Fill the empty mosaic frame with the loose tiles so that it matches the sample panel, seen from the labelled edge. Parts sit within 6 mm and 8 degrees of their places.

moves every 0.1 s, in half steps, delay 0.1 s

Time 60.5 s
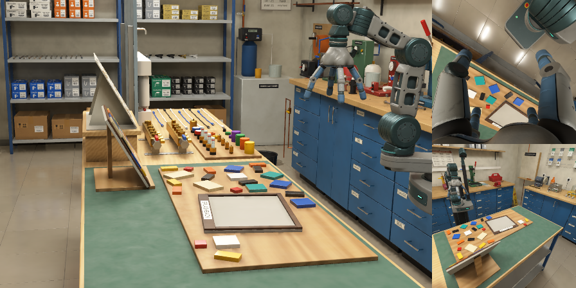C513 R601568740500600500502500400160t500407658i593500658m500593658r407500658e666532751

hold
R500494500
R500480500e500482500
R500464500e500464500
R500456500e500456500
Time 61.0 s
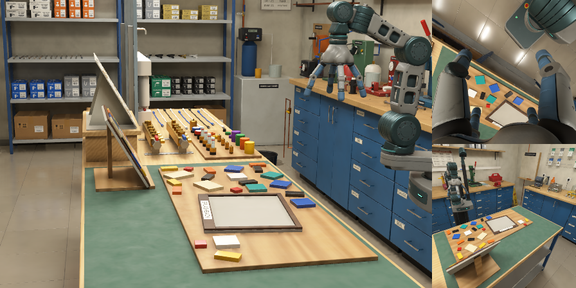C513 R601565740500600500501500400160t500407658i593500658m500593658r407500658e666531751

R500456500e500458500
R500466500e504460501
R500482500e504476501
hold
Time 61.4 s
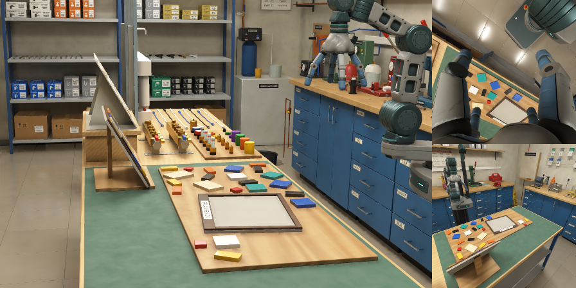C513 R601556740500600500501500400160t500407658i593500658m500593658r407500658e666522751

hold
hold
hold
B501500503
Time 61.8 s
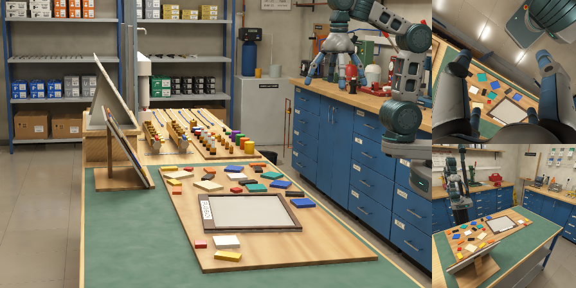C513 R601556740500600500501500400160t500407658i593500658m500593658r407500658e666521751

B503500513
R500500500 B506500529
R501500498 B509500545
B511501557
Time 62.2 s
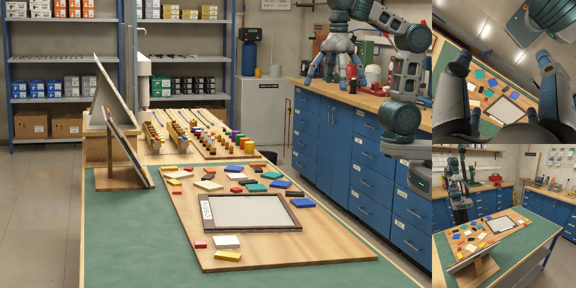C513 R600556733500600500507500400160t500407658i593500658m500593658r407500658e665521749

R499500498 B513501564
R501500498 B514501566
B513501563
B512501557
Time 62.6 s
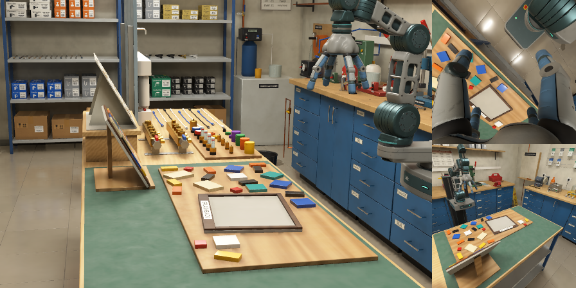C513 R598557710500600500527500404160t500407658i593500658m500593658r407500658e659521738

B510501547
B507500533
B503500516
R499498504 B505500501
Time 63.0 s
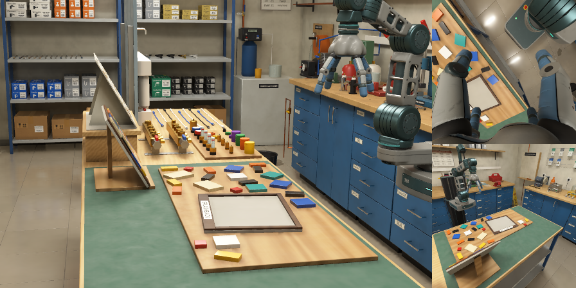C513 R600557694500600500539500408160t500407658i593500658m500593658r407500658e656521729

B515500492
B529500486
B541499480
B550499476
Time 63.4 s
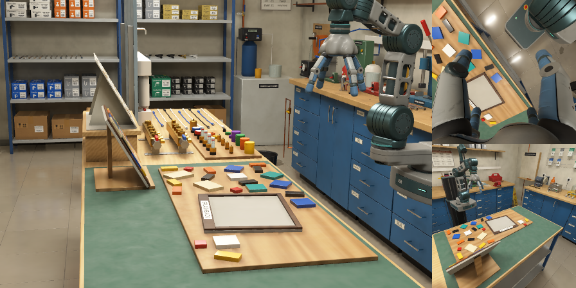C513 R590556694500600500537500407160t500407658i593500658m500593658r407500658e649521727

B556499475
B558499474
B556499474
R501500502 B550499477
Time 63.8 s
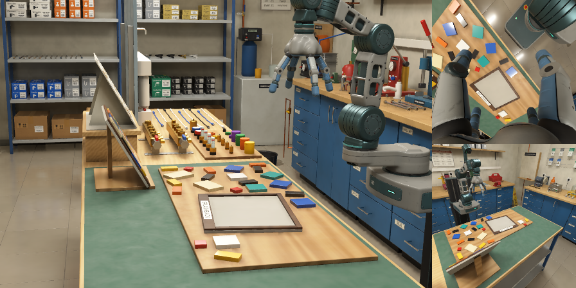C513 R563556694500600500529500404160t500407658i593500658m500593658r407500658e626521723

B540499482
B527499488
B513500495
hold
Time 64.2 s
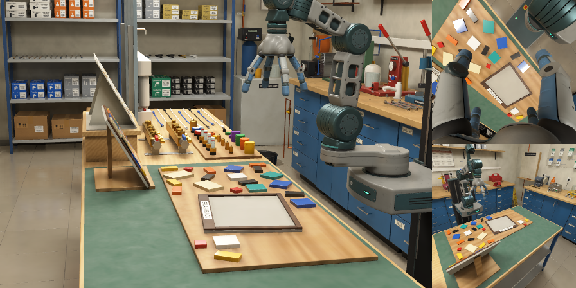C513 R546557696500600500524500403160t500407658i593500658m500593658r407500658e608521721

hold
hold
hold
hold
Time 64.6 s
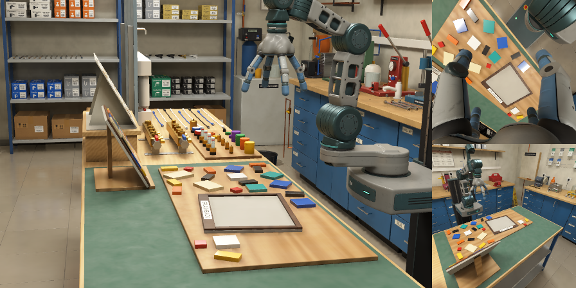C513 R547556696500600500524500403160t500407658i593500658m500593658r407500658e608521721

hold
R498500499
R494502500499506502500
R485506502499512502500
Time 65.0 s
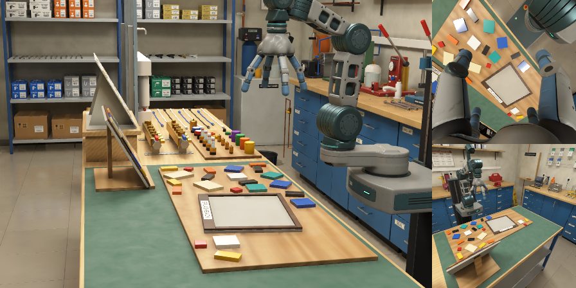C513 R546556695500600500524500403160t500407658i593500658m500593658r407500658e608521721

R474508504499520504500
R462512503500528506500
R453514504500534508500
R447518507498540508500e476498496
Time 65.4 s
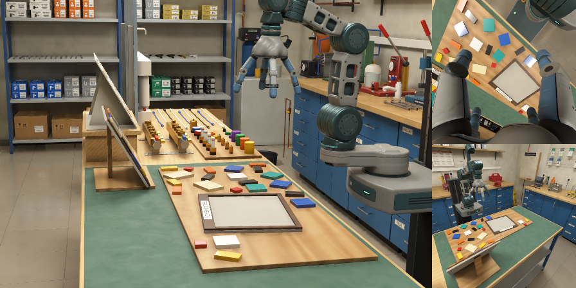C513 R540559696497600500507500400160t500407658i593500658m500593658r407500658e606520719

R437522511496546509500e471500499
R431526513493554511500e470500496
R427528512491558510500e468502496
R422532515487562511500e465502499
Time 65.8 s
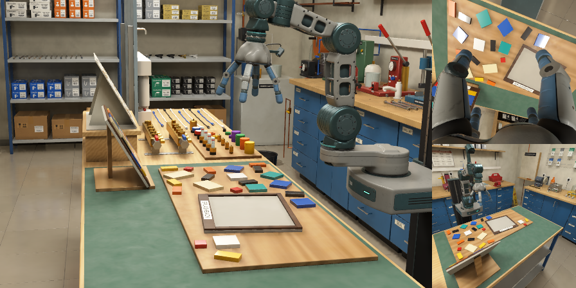C513 R526564698490600499470496405160t500407658i593500658m500593658r407500658e599520718

R418536522484568512500e463504501
R417538526480572511500e460506502
R417540526477574510500e457506507
R416542528473578508500e456508511
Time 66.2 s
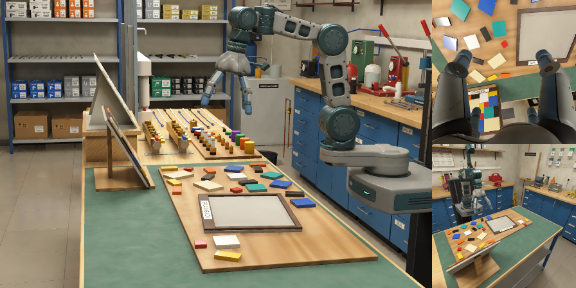C513 R508572703481598494428482433160t500407658i593500658m500593658r407500658e590521718

R419542533467580506500e457510516
R423544534464578505500e458512520
R427544535460578504500e460516525
R433542536456578501500e461518529
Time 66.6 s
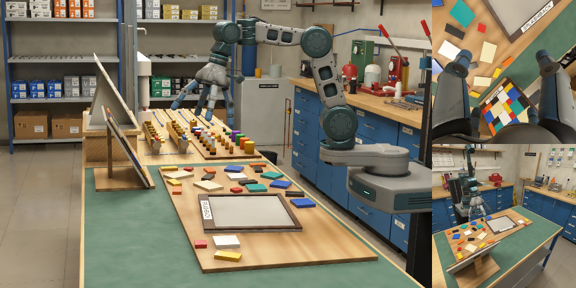C513 R491581709472595485405471491160t500407658i593500658m500593658r407500658e580524721

R439540538455578499500e462518534
R445538537452576496500e466518535
R451534539450572493500e468520537
R457530538448568493500e472520538
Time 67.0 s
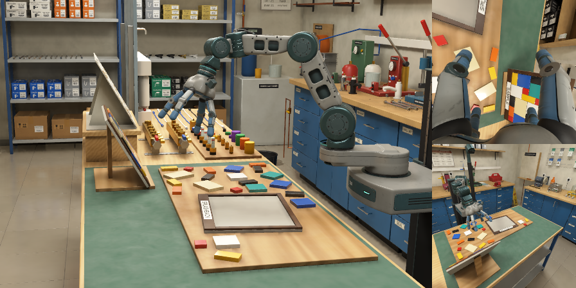C513 R477590717462588472417482553160t500407658i593500658m500593658r407500658e572528728

R463526538449564491500e477520540
R470522538451558489500e480520538
R474518537453552490500e483520535
R477516533455546490500e487520534
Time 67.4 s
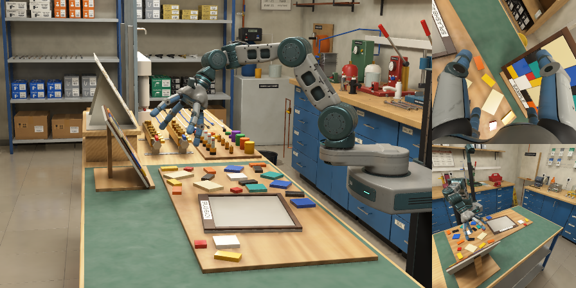C513 R470595725453579461451514586160t500407658i593500658m500593658r407500658e566533736

R482512528459542491500e490518530
R487510526463536490500e493516525
R490506522469528492500e494514523
R491504518477522494500e495510517
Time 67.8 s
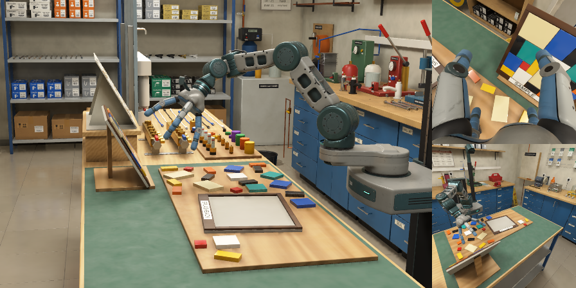C513 R466597730446570454480543588160t500407658i593500658m500593658r407500658e563536742

R494504515483516495500e498508514
R498502508488508499500e498508508
Re499504502
hold
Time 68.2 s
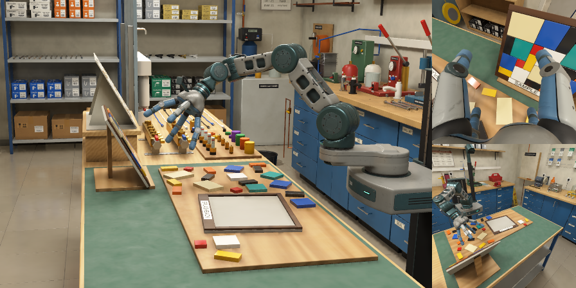C513 R465598733443566451490553584160t500407658i593500658m500593658r407500658e563539745

R500500500500500500500
hold
Rt500502500i498500500m500498500r502500500
R500504500t500512500i488500500m500488500r512500500
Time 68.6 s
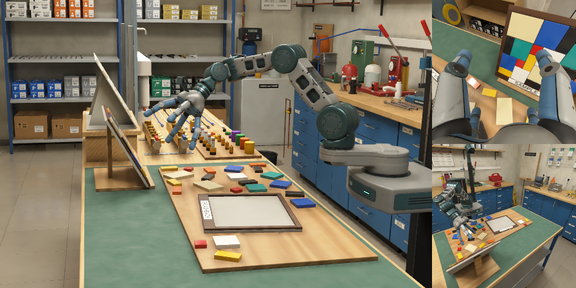C513 R465598733443566451490553584160t500407658i593500658m500593658r407500658e563539745

R502508501
R504516501t500511500i489500500m500489500r511500500
R504520501t500511499i490500499m500490499r510500499
R503524503t500511500i489500500m500489500r511500500
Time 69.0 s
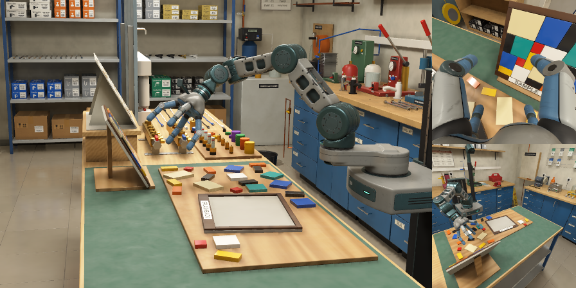C513 R465600733443566451489553584142t500420658i581500658m500581658r419500658e563539745

R503526503t500511500i489500500m500489500r511500500
R503528503t500512500i489500500m500489500r511500500
R501526502t500512500i489500500m500489500r511500500
R501526502t500511500i489500500m500489500r511500500
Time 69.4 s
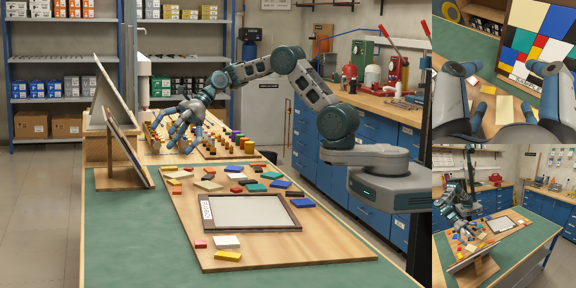C513 R466606734443566451489553584114t500435658i568500658m500568658r432500658e562540746

R503528503t500505500i491500500m500491500r509500500
R503528503t500503500i496500500m500496500r504500500
R503528503
R504526501t500506499i494500499m500494499r506500499
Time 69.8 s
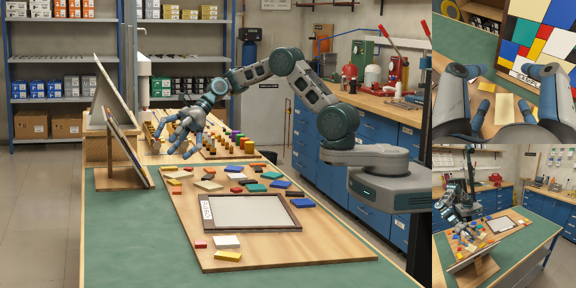C513 R466612734443566451489553584097t500442658i559500658m500559658r441500658e561541746

R502526501t500501500i498500500m500498500r502500500
R502526501t500499500
R503528503i501500500m500501500r499500500
R503524503
